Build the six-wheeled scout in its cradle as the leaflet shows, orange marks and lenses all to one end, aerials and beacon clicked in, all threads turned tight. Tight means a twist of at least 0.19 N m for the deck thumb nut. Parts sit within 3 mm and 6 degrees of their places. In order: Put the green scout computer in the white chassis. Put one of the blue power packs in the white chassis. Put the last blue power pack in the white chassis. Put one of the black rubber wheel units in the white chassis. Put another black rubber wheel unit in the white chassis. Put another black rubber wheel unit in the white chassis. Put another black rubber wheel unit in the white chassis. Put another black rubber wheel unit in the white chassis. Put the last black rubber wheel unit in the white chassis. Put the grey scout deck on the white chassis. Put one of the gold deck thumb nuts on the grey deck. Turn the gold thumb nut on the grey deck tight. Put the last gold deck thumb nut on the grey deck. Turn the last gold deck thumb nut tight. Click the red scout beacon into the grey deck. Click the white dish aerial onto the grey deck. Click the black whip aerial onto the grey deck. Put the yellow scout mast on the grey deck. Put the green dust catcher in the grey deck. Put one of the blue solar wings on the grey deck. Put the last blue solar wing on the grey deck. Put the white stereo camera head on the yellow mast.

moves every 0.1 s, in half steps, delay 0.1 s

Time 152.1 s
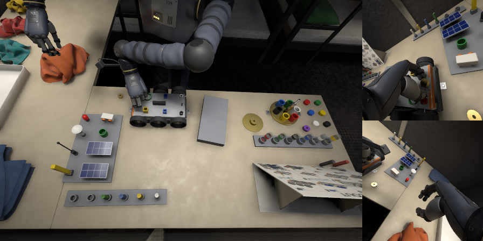C564 R386627389501600500501500400025t515527624i524567625m506567625r490540566l479539559e362598487 L460668357500600500447500585027t515474624i524432625m506432625r490460566l478461559e518595351

L500500500499444498500t500496500i500503500m500504500
L500498500499480498500t500498500i500504500m500502500
Lt501496499i500501499
Lt501493498i499502499m500503499r500500497l501500498
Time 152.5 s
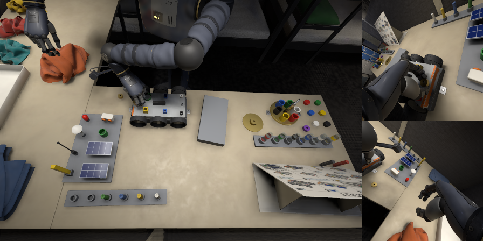C564 R386627389501600500501500400025t515527624i524567625m506567625r490540566l479539559e362598487 L460667357501600500427500568022t515471624i524434625m506435625r490460566l478461559e513595353

hold
L502500499500508500500t500493499i499503500m500504499r500500497l501500497e504490499
L502500499500542500500r500500497e515480496
L502500499500578500500r500500497l501500498
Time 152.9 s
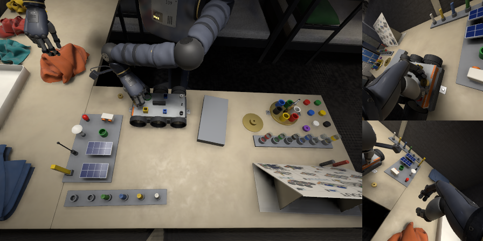C564 R386627389501600500501500400025t515527624i524567625m506567625r490540566l479539559e362598487 L460668357501600500437500578020t515470624i523435625m506436625r490460562l479460556e514593353

L502500499501594502500t500493498i500503499r500500497l500500498e548468487
L502500499501596502500r500500497l500500498
L500500500500598500500t500492498i500504499m500504499l500500498e568472486
L500500500500598500500t500491497r500499497l500499498
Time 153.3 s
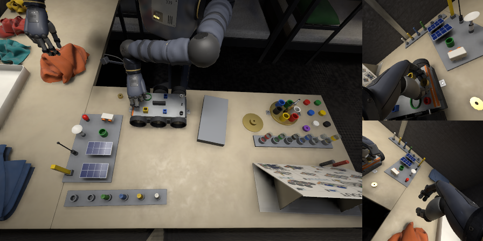C564 R387627389501600500501500400025t515527624i524567625m506567625r490540566l479539559e362598487 L460668357501600500495500600020t515470624i524435625m506436625r490460559l479460554e523588350

L500500500501596502500l500499498e582482491
L500500500501596502500m500504498
L500500500500598500500t499491498r500499499l500499499e581484499
L498500501500596500500l500499499
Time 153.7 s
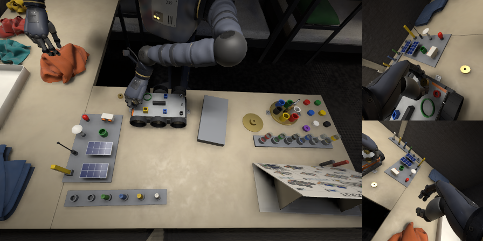C564 R387627389501600500501500400025t515527624i524567625m506567625r490540566l479539559e362598487 L460668357501600500570500571019t516470624i524435625m506436625r490459557l478459552e545583348

L498500501503590500500t499490497i499504499r499499499e543470509
L500500503503586500500m500505498r499499499
L498500501501562502500r499498499e491452515
L498498501500526503500t500491498
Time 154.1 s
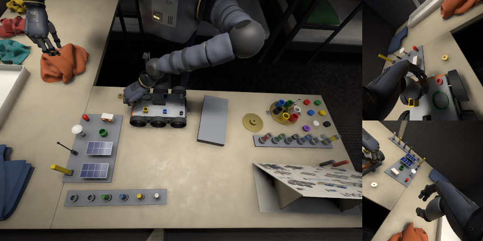C564 R387627389501600500501500400025t515527624i524567625m506567625r490540566l479539559e362598487 L460668357501600500598499519019t515470624i523435625m506436625r490458556l478458551e549574351

L498498501
hold
Li500503499m500504499
L498500501500502500500t500495499i500502500m500502500
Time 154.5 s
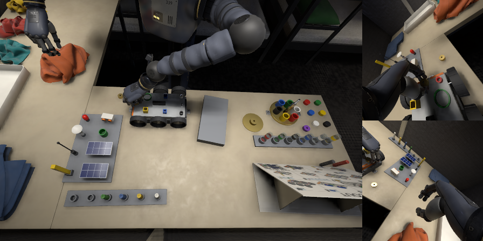C564 R387627389501600500501500400025t515527624i524567625m506567625r490540566l479539559e362598487 L460668357500600500598500517019t515470624i524436625m506436625r489457556l478458551e549574351

Lt500501500i500499500m500500499
Lt500502500i500498500m500498500e507510497
Lt500503500i500497500m500497500e511520494
L501502502502478499500t500503500i500496500m500496500e523550487
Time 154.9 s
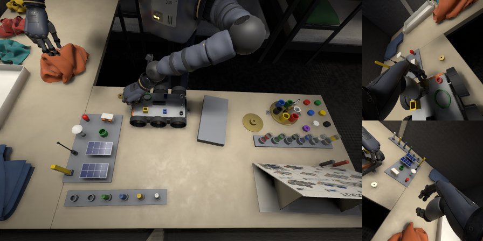C564 R387627389501600500501500400025t515527624i524567625m506567625r490540566l479539559e362598487 L460668357500600500599500516024t514473624i524434625m506434625r489457556l478458551e551576350

L501502502502442499500
L502500499498418501500t500503500m500498500r500502502l500501502
L499498498497408500500i500499500m500498500r500501504l501502503
L497498500497404500500t501502500r501503505l501502505e429520495
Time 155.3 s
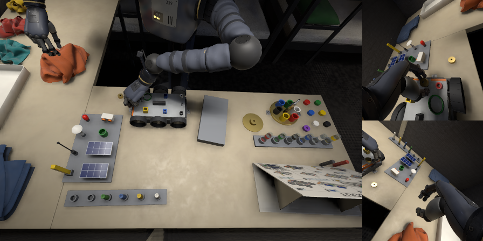C564 R387626389501600500501500400025t515527624i524567625m506567625r490540566l479539559e362598487 L461668357500600501581499558029t514475624i524431625m506431625r490458557l478459552e552586348

L497500500497402500500i500499500r500501506
L498500501500402500500r500500504e411516504
L501500502500402500500r500499504l500500502e411512510
L501500502499402498500r500500502e409508517
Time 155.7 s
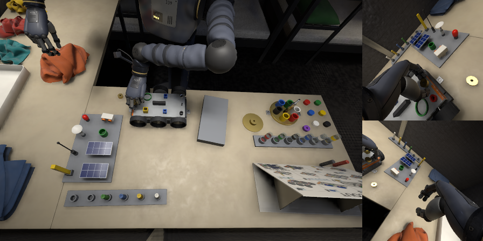C564 R386627389501600500501500400025t515527624i524567625m506567625r490540566l479539559e362598487 L460668357499600500512500599032t515477624i524430625m506430625r490459564l478461557e532591348

L498502501500402497500r500500502l500500502
L498500501500402497500t500495500i500504500m500504500r500501502l501500502e430526518
L501500502500404497500e438524519
L501500502499420498500i500504500e451500519
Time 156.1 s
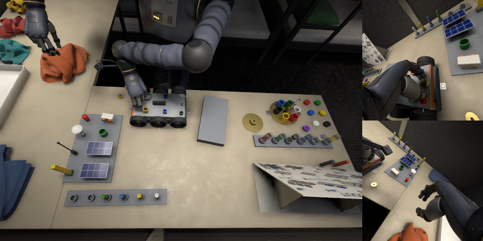C564 R386626389501600500501500400025t515527624i524567625m506567625r490540566l479539559e362598487 L460668357500600500442500582026t515473624i524433625m506433625r490460566l479461559e517596352

L500500500500456500500t499500500i500499500m500499500
L500498500t500496499i500501500m500501500r500500499
Lt501491498i499504499m500504499r500500497l500500498
Lt501489497i499506499m500505499
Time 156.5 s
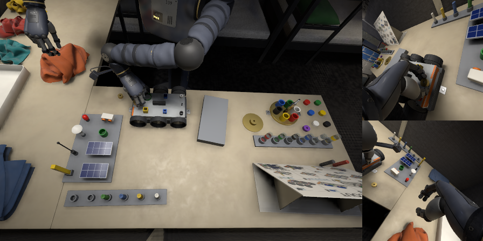C564 R386627389501600500501500400025t515527624i524567625m506567625r490540566l479539559e362598487 L460668357500600500427500569023t515471624i524433625m506433625r490460566l479461559e513595353

Lr500500497l501500497
L500500500500516500500m500503499r500500497
L500500497500552500500t501491498r500500497l501499498
L502500499500584500500i500505499r500500497l500500498e540466489
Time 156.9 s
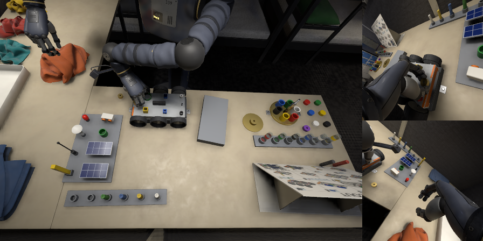C564 R386627389501600500501500400025t515527624i524567625m506567625r490540566l479539559e362598487 L460668357500600500441500580020t515470624i523435625m506436624r490460562l479460556e516594352

L502500499500596500500r500500497l500500498
L500500497500598500500e563468486
L499500498500598500500r500499497l500499498
L500500500500596500500e580476487
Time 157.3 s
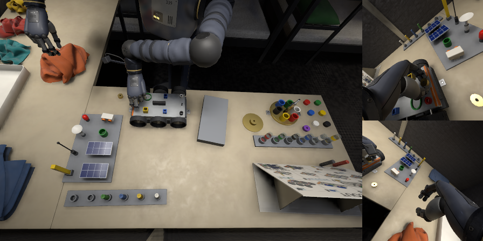C564 R387626389501600500501500400025t515527624i524567625m506567625r490540566l479539559e362598487 L460668357501600500501500600019t515470624i524435625m506436624r490460559l479460554e524588350

L500500500501596502500
L500500500501598502500r499499499l500499498e586486495
L500500500500598500500t500490497i499505499m500504499
L498500501500594500500e561478505
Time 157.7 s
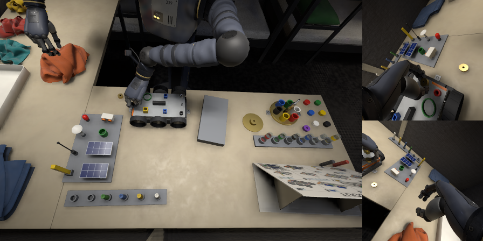C564 R387626389501600500501500400025t515527624i524567625m506567625r490540566l479539559e362598487 L460668357501600500574500567019t516469624i524435625m506436624r490459557l478459551e546583348

L498502501503588500500r500498499
L498500501503580500500e505448516
L498498501501552502500
hold
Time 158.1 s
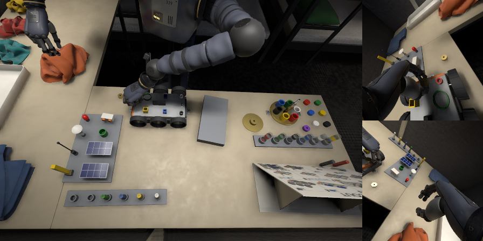C564 R387627389501600500501500400025t515527624i524567625m506567625r490540566l479539559e362598487 L460668357501600500598499518019t515469624i524435625m506436624r490457556l478459551e549574351

hold
hold
L497500503500502500500t500494499i500503500m500502500
Lt500499500i500501500m500501500e505510496
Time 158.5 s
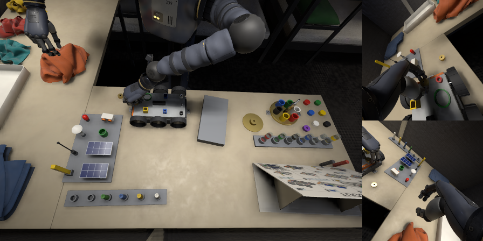C564 R387626389501600500501500400025t515527624i524567625m506567625r490540566l479539559e362598487 L460668357501600500599499517019t515470624i524436625m506436625r490457556l478459551e549573351

Lt500501500i500498500m500499500
L500502503500492500500t500502500i500496500m500497500e514528492
L500502503500464500500t500503500i500495500m500496500e525566483
L502502499500432500500m500496500
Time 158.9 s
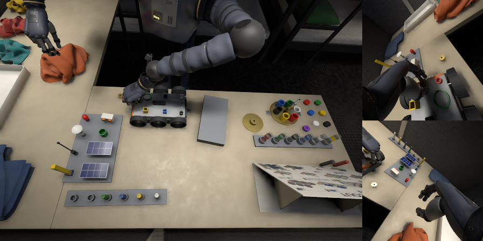C564 R386627389501600500501500400025t515527624i524567625m506567625r490540566l479539559e362598487 L460668357501600500596499527025t515473624i524432626m506433625r490457556l478459551e552581349

L502500496498412501500i500498500
L499498498498406501500t500502500i500499500r500502504l501502503e448526493
L497498503500404500500l501503503
L497498503499402498500m500499501r500501503l500501505e412510502
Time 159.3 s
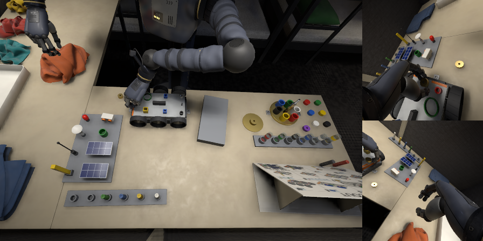C564 R387627389501600500501500400025t515527624i524567625m506567625r490540566l479539559e362598487 L460668357500600501557500582030t515475624i524430626m506431625r490459559l479460553e544589347

L500500500499402498500t501501500r500501505l500500503
L500500500499402498500l500500502e406508514
L500502500499402498500t500501500r500501504l500500502
L500500500499402498500t500499500i500502500m500502500r500500503l500500504e423520519
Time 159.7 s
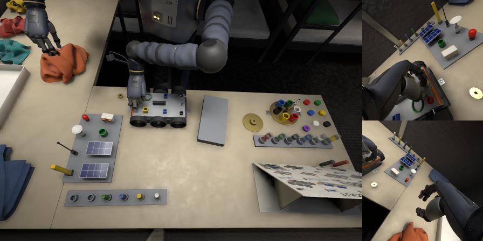C564 R387626389501600500501500400025t515527624i524567625m506567625r490540566l479539559e362598487 L460668357499600500487500599031t515476624i524430626m506430626r490460564l478461556e525593349

L500500503500402497500t500496500i500506500m500506500
L500500503500404497500l501500502e439514520
L500502500500432500500t500496500e461494516
L500500500500472500500t500499500m500501499
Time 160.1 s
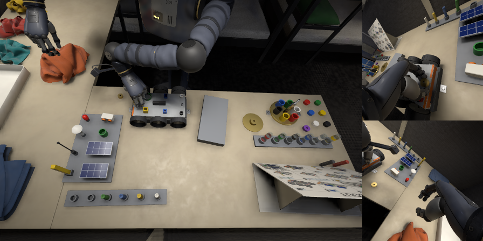C564 R386626389501600500501500400025t515527624i524567625m506567625r490540566l479539559e362598487 L460668357500600500432500573023t515473624i524435626m506435626r490460566l479461560e515596352

Lt500496499i499503499m500503499r500500498l500500499
Lt501492498i499505498m500504498r500500497l500500497
Ll501500497
L500498500500502500500t500491498i499506498m500505498r500500497
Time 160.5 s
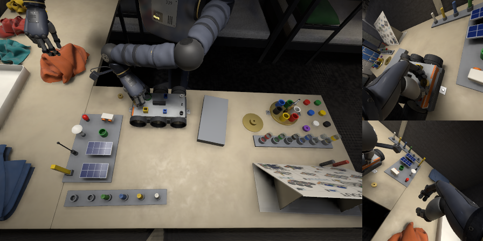C564 R387627389501600500501500400025t515527624i524567625m506567625r490540566l479539559e362598487 L460668357501600500427500569020t515471624i524436625m506436625r490460563l479461557e513595353

L500498500500530500500t500494499i499505499m500504499r500500497l501499498
L500498500500568500500l500500498
L500498500500590500500r500500497l500500498e546466487
L500500500501598502500l500500498
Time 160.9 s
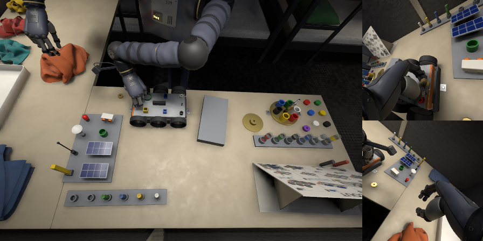C564 R387626389501600500501500400025t515527624i524567625m506567625r490540566l479539559e362598487 L460668357501600500462500593020t516471624i524436625m506437625r490460560l479460555e519591352

L500500500501598502500e570466485
L501500502500596500500r500499498l500499498
L501500502500596500500e581480489
L500500500500598500500
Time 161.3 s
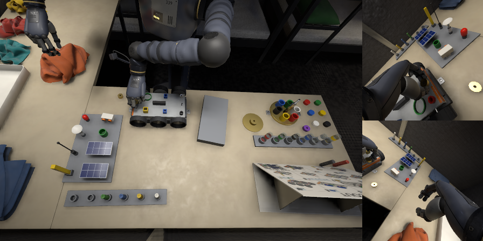C564 R387627389501600500501500400025t515527624i524567625m506567625r490540566l479539559e362598487 L460668357501600500535500594020t516471624i524436625m506437625r490459558l479459552e535585349

L501500502501598502500r499499499l500499499e587486497
L501500502501598502500
L500500503500592500500t499493498r500499499e552474507
L500500503502586499500t499492498i500505499m500504499r500499499
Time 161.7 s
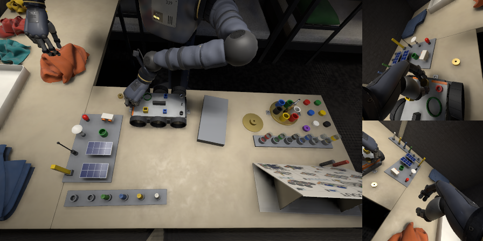C564 R387627389501600500501500400025t515527624i524567625m506567625r490540566l479539559e362598487 L460668357501600499588500547020t516471624i524436625m506437625r490459557l478459552e550581349

L500500503503570500500t499490497i499506498m500505498
L498498501501536502500r500499499e490466510
Lt500493498i499505499l500500499
Lt501494498i500504499m500504498
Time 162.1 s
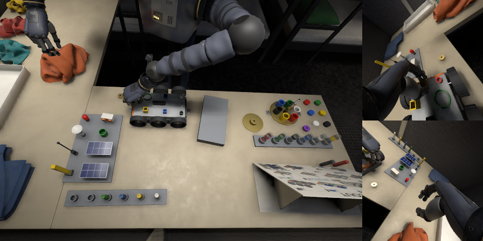C564 R386627389501600500501500400025t515527624i524567625m506567625r490540566l479539559e362598487 L460668357501600500599499517019t514471624i524437625m506437625r490458556l478458551e549574351

Lt501492498
Lt500495499i500502499m500502499
L501498502500502500500t500499500i499500500m500501500
Lt500501500i499499500m500499500e506508498
L500500500500500500500t500502500i499497500m500498500
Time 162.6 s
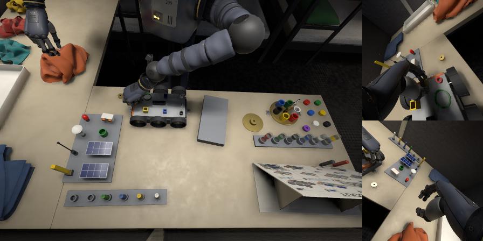C564 R386627389501600500501500400025t515527624i524567625m506567625r490540566l479539559e362598487 L460668357501600500599499516021t515472624i524436625m506436625r490457556l478458551e550575351

L501502502500486500500t500504500i500496500m500496500e520540489
L501502502500454500500t500504500i500496500m500496500e525568483
L502500499500424500500t500502500i500496500m500496500r500501501l500500501
L499498498498410501500t500501500r500501504l501501503
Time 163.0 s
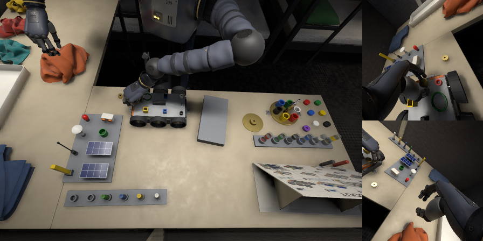C564 R387626389501600500501500400025t515527624i524567625m506567625r490540566l479539559e362598487 L460668357501600501589499546030t515476624i523431625m507431625r490458556l478458551e552586348

L499498498497404500500l500501503e438526493
L497500500500402500500m500499500r500500503
L497500500500402500500r500500503l500500502e408516504
L501502502499402498500r500499503
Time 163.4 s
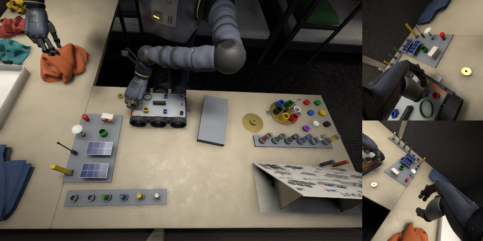C564 R386627389501600500501500400025t515527624i524567625m506567625r490540566l479539559e362598487 L460668357499600501535500594031t514476624i523430625m506430625r490458560l478460554e538591347

L501500502499402498500r499500503l501502503e406504517
L501500502500402497500l501502503
L500500500500402497500t501496500i500504500m500504500r500502504l501501504e430518518
L500502500500404497500
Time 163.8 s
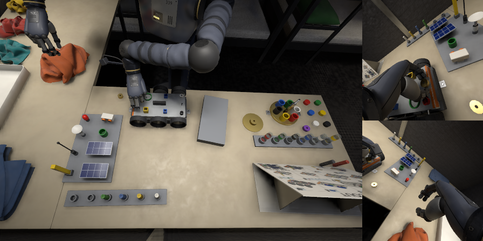C564 R386627389501600500501500400025t515527624i524567625m506567625r490540566l479539559e362598487 L460668357500600500463500593030t515476624i523430625m507431625r490459564l479461558e521594351

L500500500499410498500t500496500i500505500m500504500e448508518
L501500502500444500500t500501500i501500500m499500500
L500500500500480500500t500496499i500502499m500502499r500500499
Lt501491498i500504499m500504499r500500497l500500498
